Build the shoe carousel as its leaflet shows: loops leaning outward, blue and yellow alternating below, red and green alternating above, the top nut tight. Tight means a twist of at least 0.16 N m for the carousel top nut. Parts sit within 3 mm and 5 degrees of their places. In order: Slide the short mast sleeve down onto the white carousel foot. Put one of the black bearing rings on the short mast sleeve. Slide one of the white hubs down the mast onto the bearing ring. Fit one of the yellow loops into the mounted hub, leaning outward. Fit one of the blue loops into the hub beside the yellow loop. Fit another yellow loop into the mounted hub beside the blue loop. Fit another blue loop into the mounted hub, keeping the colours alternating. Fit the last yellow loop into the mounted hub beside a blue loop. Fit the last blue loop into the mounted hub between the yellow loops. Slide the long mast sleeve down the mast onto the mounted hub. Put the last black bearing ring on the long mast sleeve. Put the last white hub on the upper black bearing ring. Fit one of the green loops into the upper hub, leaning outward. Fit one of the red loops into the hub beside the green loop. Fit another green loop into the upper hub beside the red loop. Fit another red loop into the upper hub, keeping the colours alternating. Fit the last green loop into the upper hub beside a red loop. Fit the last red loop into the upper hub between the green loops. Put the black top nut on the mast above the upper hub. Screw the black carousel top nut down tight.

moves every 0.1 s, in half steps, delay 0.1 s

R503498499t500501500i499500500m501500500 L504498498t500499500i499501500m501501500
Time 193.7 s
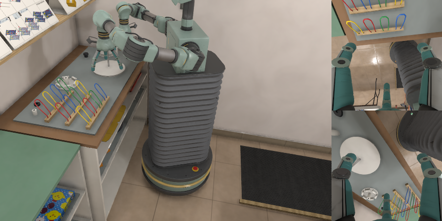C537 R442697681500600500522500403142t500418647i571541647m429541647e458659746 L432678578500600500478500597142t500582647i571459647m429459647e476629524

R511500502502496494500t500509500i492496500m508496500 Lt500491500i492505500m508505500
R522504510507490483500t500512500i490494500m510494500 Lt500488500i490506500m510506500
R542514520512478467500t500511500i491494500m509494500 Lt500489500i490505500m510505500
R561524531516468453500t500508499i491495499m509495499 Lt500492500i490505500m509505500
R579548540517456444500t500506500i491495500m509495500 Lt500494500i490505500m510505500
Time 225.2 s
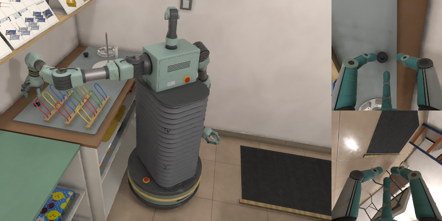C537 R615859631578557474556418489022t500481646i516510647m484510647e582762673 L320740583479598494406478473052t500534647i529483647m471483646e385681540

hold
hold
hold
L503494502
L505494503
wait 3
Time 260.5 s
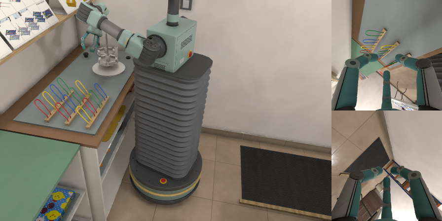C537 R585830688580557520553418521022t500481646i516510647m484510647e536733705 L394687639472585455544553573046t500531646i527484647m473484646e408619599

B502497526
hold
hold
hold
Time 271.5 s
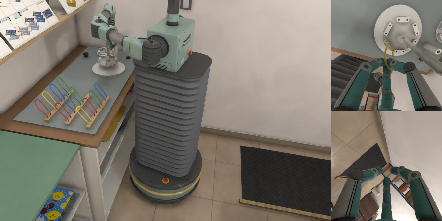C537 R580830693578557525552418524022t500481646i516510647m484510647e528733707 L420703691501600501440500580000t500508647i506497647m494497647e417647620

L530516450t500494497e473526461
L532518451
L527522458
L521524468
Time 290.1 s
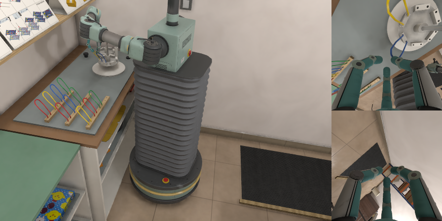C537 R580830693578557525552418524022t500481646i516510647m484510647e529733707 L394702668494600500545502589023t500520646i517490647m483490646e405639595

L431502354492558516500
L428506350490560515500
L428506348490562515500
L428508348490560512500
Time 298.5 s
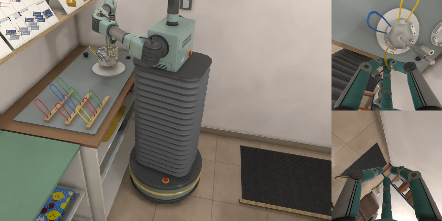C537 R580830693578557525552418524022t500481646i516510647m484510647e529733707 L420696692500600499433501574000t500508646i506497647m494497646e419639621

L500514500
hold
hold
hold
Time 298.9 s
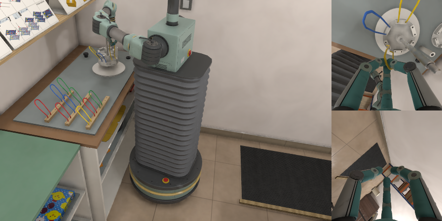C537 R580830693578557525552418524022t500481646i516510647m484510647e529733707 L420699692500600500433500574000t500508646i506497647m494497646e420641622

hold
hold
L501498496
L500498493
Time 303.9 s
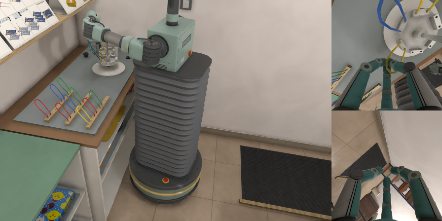C537 R580830693578557525552418524022t500481646i516510647m484510647e529733707 L396711677498600501542500591000t500507646i506497647m493497646e410645607

hold
Lt500495497i492504495m508504496
hold
hold
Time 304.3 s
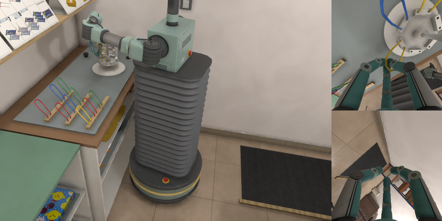C537 R580830693578557525552418524022t500481646i516510647m484510647e529733707 L398711676497600501535499594000t500508646i506497647m494497647e409645605

L502498497
hold
Lt500497499i495503498m505502498
hold
Li495503497
Lt500500499i498501498m501500498
Lt500507500i506496499m494496499
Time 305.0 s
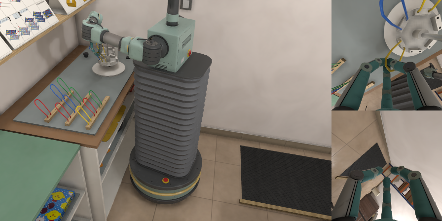C537 R580830693578557525552418524022t500481646i516510647m484510647e529733707 L398711676498600501534499594000t500508647i506497647m493496647e409645605

Lt500511500i510494500m490494500
Lt500510500i510494500
Lm494496501
Lm497498500
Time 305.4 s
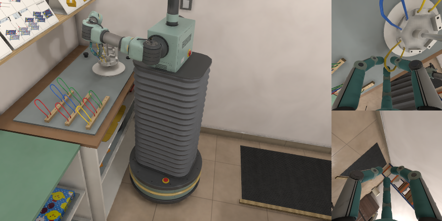C537 R580830693578557525552418524022t500481646i516510647m484510647e529733707 L398711676498600501534500594021t500519646i516491647m484491647e409645605

hold
L502492497
L501474496
L497452491500504500500
L483434467499514502500
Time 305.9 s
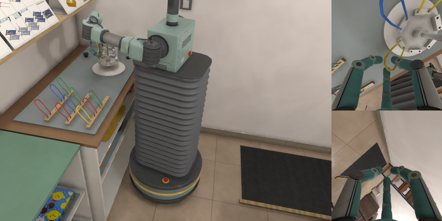C537 R580830693578557525552418524022t500481646i516510647m484510647e529733707 L398711676498600501534500594024t500520646i517490647m483490647e409644605

L466430442499528502500
L444444406498544506500
L427466378500558507500
L414486360498566511500
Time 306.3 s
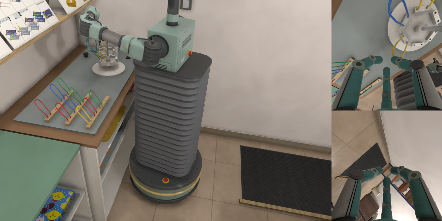C537 R580830693578557525552418524022t500481646i516510647m484510647e529733707 L394701669496600501545501589024t500520646i517490647m483490647e407637599

L411498351497570512500
L409506350496574514500
L411508348495576516500
L412512347492580516500
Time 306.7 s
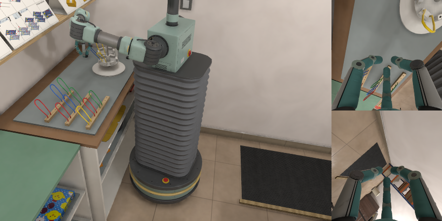C537 R580830693578557525552418524022t500481646i516510647m484510647e529733707 L380700648491600503573505568024t500520646i517490647m483490647e402634578

L413514345489580517500
L413516345489580517500
L414520346486578517500
L415528349486574517500
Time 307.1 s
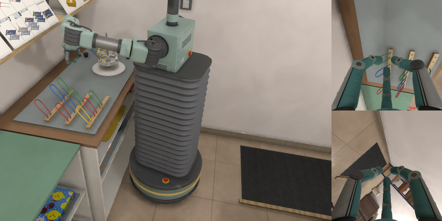C537 R580830693578557525552418524022t500481646i516510647m484510647e529733707 L365702625484599504594514532024t500520646i517490647m483490647e401634558

L419534354487568516500
L428540372488556514500
L442544395491544511500
L457548431493528507500
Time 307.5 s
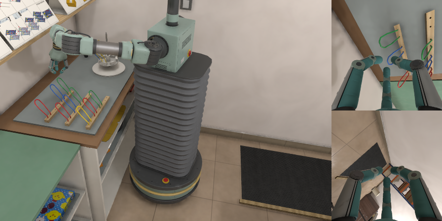C537 R580830693578557525552418524022t500481646i516510647m484510647e529733707 L352707603477597505597523495024t500520646i517490647m483490647e403636542

L472550463
L484538485
L493522496499502502500
hold
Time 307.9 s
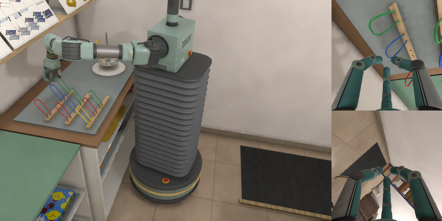C537 R580830693578557525552418524022t500481646i516510647m484510647e529733707 L346715594475597505595525482024t500520646i517490647m483490647e404641538

hold
hold
hold
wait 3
L505498503
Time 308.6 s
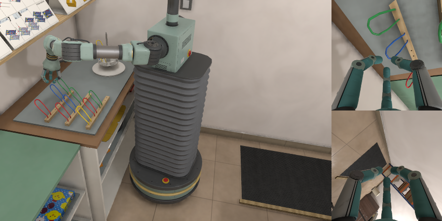C537 R580830693578557525552418524022t500481646i516510647m484510647e529733707 L346716594475597505595526482024t500520646i517490647m483490647e404642538

hold
hold
hold
L502496501
hold
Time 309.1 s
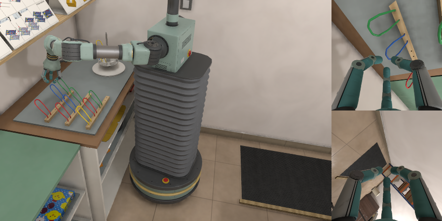C537 R580830693578557525552418524022t500481646i516510647m484510647e529733707 L346717595475597505595526482024t500520646i517490647m483490647e404642538

hold
L496514499
L490532501
L487546501
L487546501
L493532500
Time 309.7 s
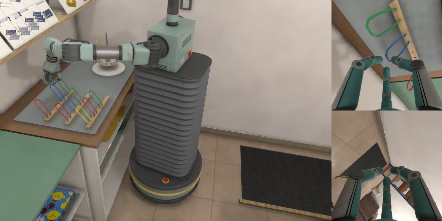C537 R580830693578557525552418524022t500481646i516510647m484510647e529733707 L344720595475597505595526482024t500520646i517490647m483490647e403644540

hold
hold
L503500499
hold
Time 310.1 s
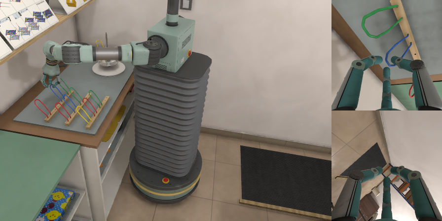C537 R580830693578557525552418524022t500481646i516510647m484510647e529733707 L343725595475597505595526482024t500520646i517490647m483490647e402647541

hold
hold
Lt500496500i496502500m503502500
L502498501m504503500
Lt500495500i495503500m504503500
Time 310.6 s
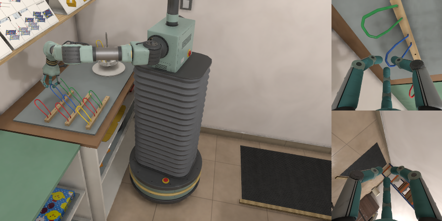C537 R580830693578557525552418524022t500481646i516510647m484510647e529733707 L343725595475597505595526482020t500518646i516491647m484491647e402647541

L500500500t500495500i495503500m504503500
L500500500t500496500i495503500m505502500
Lt500495500i495503500m505502500
L502500501t500495500i495503500m505503500
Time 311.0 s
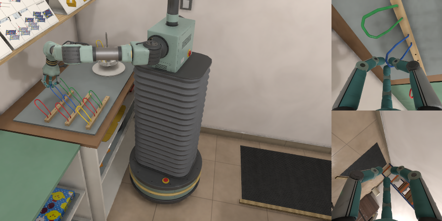C537 R580830693578557525552418524022t500481646i516510647m484510647e529733707 L343725595475597505595526482008t500513647i510494647m489494647e402647541

L503498499t500501500i495503500m505503500
L506482499i495503499m505503499
L511462498t500496499i497502498m503502498
L535440494500498500500t500492497i493504495m506503495
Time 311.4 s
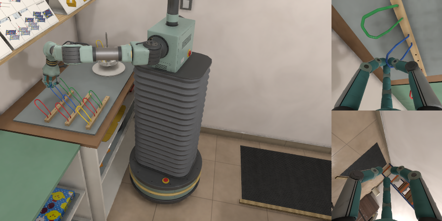C537 R580830693578557525552418524022t500481646i516510647m484510647e529733707 L343725595475597505595526482003t500513647i506497648m493496647e402647541

L561426494501494498500t500492497m507503495
L586410511505476496500t500494497i493504495
L600398534510456492500i493503496
L606396560515432488500
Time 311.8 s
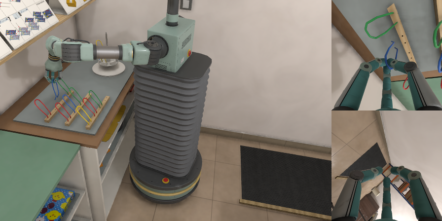C537 R580830693578557525552418524022t500481646i516510647m484510647e529733707 L350716595475597505596526485000t500509646i506497646m494497646e404641536

L611402579518414488500
L613422598519400486500
L615440613522390485500
L616456622522384485500e479494591
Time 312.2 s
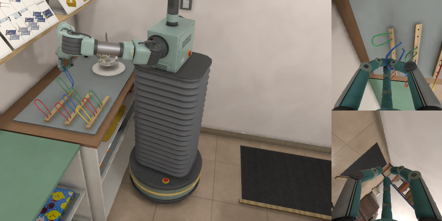C537 R580830693578557525552418524022t500481646i516510647m484510647e529733707 L366701605478598504595520525000t500508646i506497646m494497646e405633538

L616464626522382485500
L615470628519382486500
L615470628516384487500
L615472628513386487500
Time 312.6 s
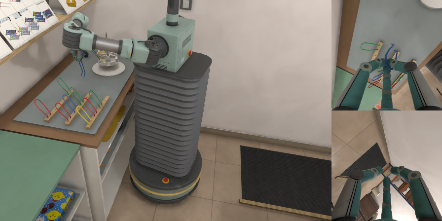C537 R580830693578557525552418524022t500481646i516510647m484510647e529733707 L384695624484599503563508577000t500508646i506497646m494497646e402631553

L616470629513390487500
L615470628510394488500
L614470629510398488500
L606476634508402488500
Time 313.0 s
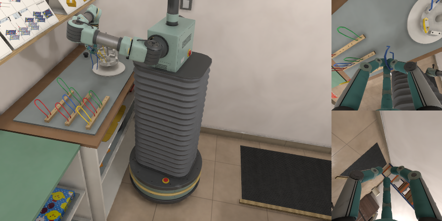C537 R580830693578557525552418524022t500481646i516510647m484510647e529733707 L403690646489599501503499600000t500508646i506497646m494497646e402632578

L594484641506406487500
L577498649503416488500
L557510654503424488500
L539518645502438489500
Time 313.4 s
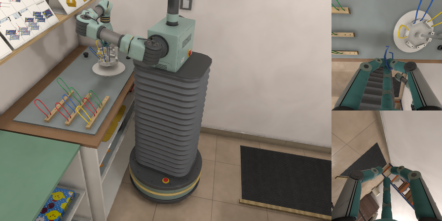C537 R580830693578557525552418524022t500481646i516510647m484510647e529733707 L417688668496600500456498590000t500508646i506497646m494497646e409634602

L524524631503450492500
L507532598501466496500
L494540568
L488542537e524540540
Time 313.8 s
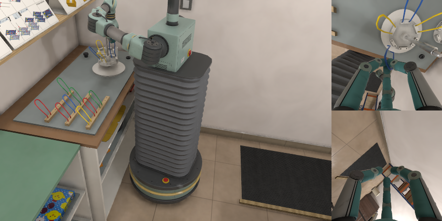C537 R580830693578557525552418524022t500481646i516510647m484510647e529733707 L421692687500600500435500576000t500508646i506497646m494497646e417637617

L489540517
L495528504
hold
L501504498502500501500
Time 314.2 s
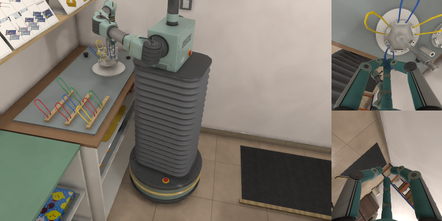C537 R580830693578557525552418524022t500481646i516510647m484510647e529733707 L420699692500600499433501574000t500508646i506497646m494497646e419643621

hold
hold
hold
hold
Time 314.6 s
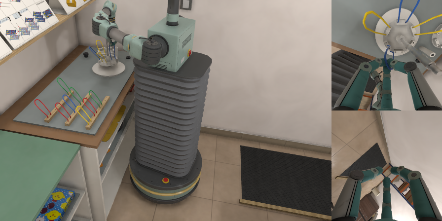C537 R580830693578557525552418524022t500481646i516510647m484510647e529733707 L420699692500600500433500574000t500508646i506497646m494497646e419643621

hold
L502498494
L500498493
hold
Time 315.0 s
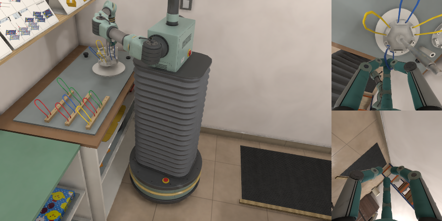C537 R580830693578557525552418524022t500481646i516510647m484510647e529733707 L419699692500600500433500574000t500508646i506497646m494497646e419643621

L501496496
hold
hold
hold
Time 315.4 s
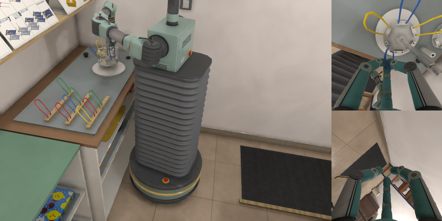C537 R580830693578557525552418524022t500481646i516510647m484510647e529733707 L419699691500600500433500574000t500508646i506497646m494497646e419643621

hold
hold
hold
hold
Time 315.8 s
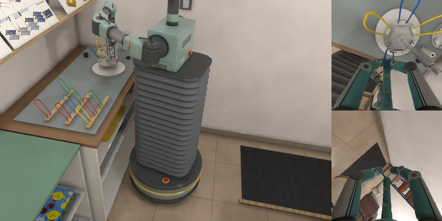C537 R580830693578557525552418524022t500481646i516510647m484510647e529733707 L419699692500600500433500574000t500508646i506497646m494497646e419643621

L501500496500498500500
L499504497499498502500
L498508496498496503500
L497508498498496503500
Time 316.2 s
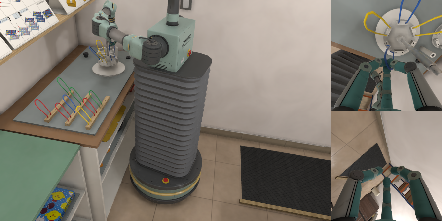C537 R580830693578557525552418524022t500481646i516510647m484510647e529733707 L419699691500600500432500573000t500508646i506497646m494497646e419643621

L498508496498494503500
L499508497498496503500
L499510497
L499510497499498502500
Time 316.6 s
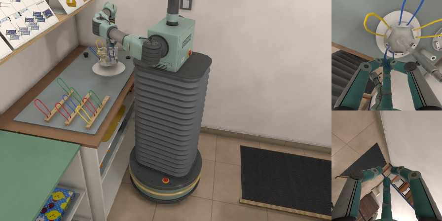C537 R580830693578557525552418524022t500481646i516510647m484510647e529733707 L419701691498600498430500572000t500508646i506497646m494497646e419644622

L499508497
hold
hold
hold
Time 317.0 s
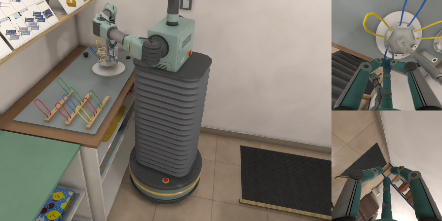C537 R580830693578557525552418524022t500481646i516510647m484510647e529733707 L418703692498600498430500571000t500508646i506497646m494497646e420645622

hold
L509500489
L516502482
L529506471
L539508463
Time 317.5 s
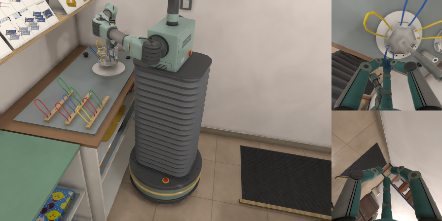C537 R580830693578557525552418524022t500481646i516510647m484510647e529733707 L419703691497600498430500571000t500508646i506497646m494497646e419645621

L545514457
L547518457
L540524464
L530526472
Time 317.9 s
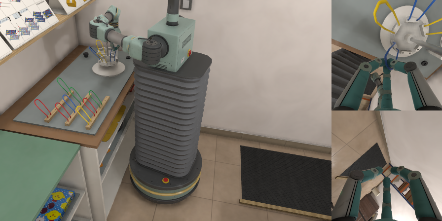C537 R580830693578557525552418524022t500481646i516510647m484510647e529733707 L426706685497600498430499571000t500508646i506497646m494497646e415648616

L519528482
L508526484500504500500
L490518479500520500500
L468508469500544500500
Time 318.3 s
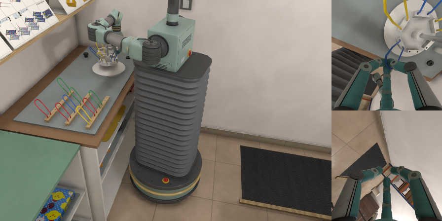C537 R580830693578557525552418524022t500481646i516510647m484510647e529733707 L429710682497600498430500571000t500508646i506497646m494497646e414650615

L436502458500572500500
L411498454500594500500
L395498460500610500500e473484449
L384496472500618500500
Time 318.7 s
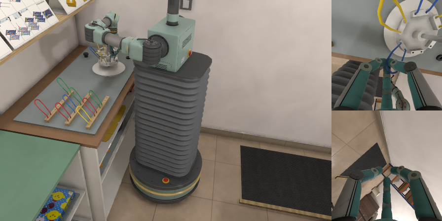C537 R580830693578557525552418524022t500481646i516510647m484510647e529733707 L419711676497600499461500592000t500508646i506497646m494497646e409648607

L380496490500620500500
L380496508500620500500
L392496523500612500500
L413496527502594501500
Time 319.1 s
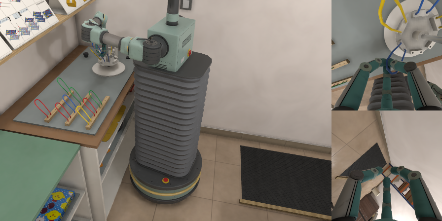C537 R580830693578557525552418524022t500481646i516510647m484510647e529733707 L401711675498600501522500598000t500508646i506497646m494497646e409645606

L465496510501540503500
L515496488501486503500
L536496478501466503500
L529496481502470501500
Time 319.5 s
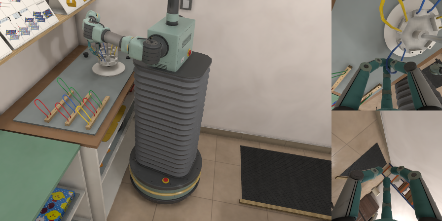C537 R580830693578557525552418524022t500481646i516510647m484510647e529733707 L394712678497600501545500589000t500508646i506497646m494497646e410645608

hold
hold
L502498497i493504496
hold
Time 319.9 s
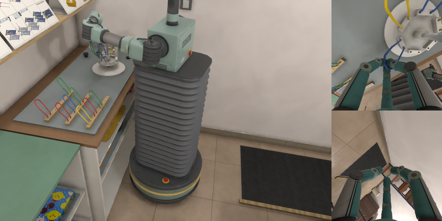C537 R580830693578557525552418524022t500481646i516510647m484510647e529733707 L398711676497600501533500594000t500508646i506497646m494497646e409645605

hold
Lm506503497
Lt500500499i497501497m502501498
Lt500507500i505496499m495497500
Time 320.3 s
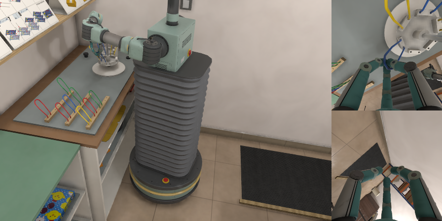C537 R580830693578557525552418524022t500481646i516510647m484510647e529733707 L398711676497600501533500594000t500508646i506497646m494497646e409645605

Lt500511501i511493501m490494501
Lt500510501i510494501m490494501
hold
hold
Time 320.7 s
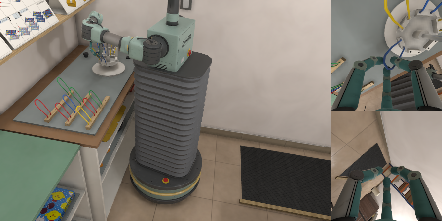C537 R580830693578557525552418524022t500481646i516510647m484510647e529733707 L398711676497600501533500594020t500519646i515491646m485491646e409645605

hold
L502494497
L502474497
L502452489500502500500
L500432467497510501500
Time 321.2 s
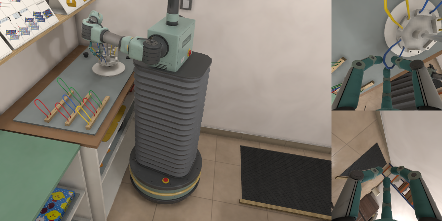C537 R580830693578557525552418524022t500481646i516510647m484510647e529733707 L398709676497600501533500594023t500520646i517490647m483490646e409643605

L501428436494518501500
L501444400492530505500
L500468369492540505500e466468384
L498492346491548506500
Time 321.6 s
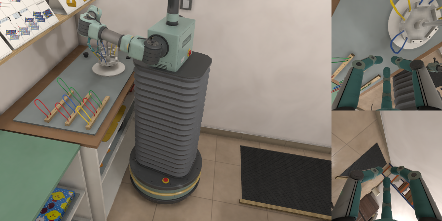C537 R580830693578557525552418524022t500481646i516510647m484510647e529733707 L397700664495600499545503589023t500520646i517490647m483490646e406635594

L497506333491554506500
L497512329491556506500
L497512326491556503500
L500512325489556502500
